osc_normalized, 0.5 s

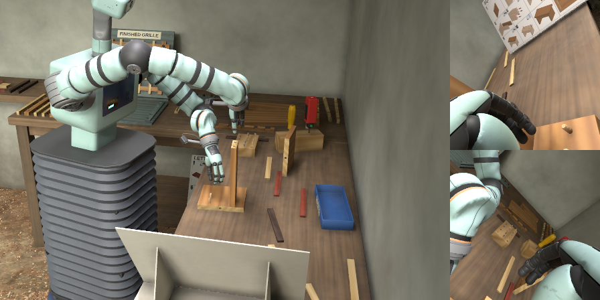R 539 16 282, -2 12 -99, -17 98 12, 45, tips 13 10 104, 18 68 106, 4 67 105. L 472 -8 88, 6 -6 -100, -79 61 -8, 24, tips 15 -18 106, 18 -54 105, 3 -55 105. Base. Camera 1110 -1414 893, -36 84 -41, 92 40 2

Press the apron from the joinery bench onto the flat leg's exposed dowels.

[-0.006, 0.006, 0.003, 0.000, 0.000, 0.000, -0.10, 0.000, 0.000, 0.000, 0.000, 0.000, 0.000, 0.000, 0.000, 0.000, -0.141, 0.643, 0.252, -0.098, -0.002, 0.418, 0.57, -0.003, -0.017, 0.001, 0.000, 0.000, 0.000, 0.000, 0.000, 0.000, 0.000, 0.000, 0.000]
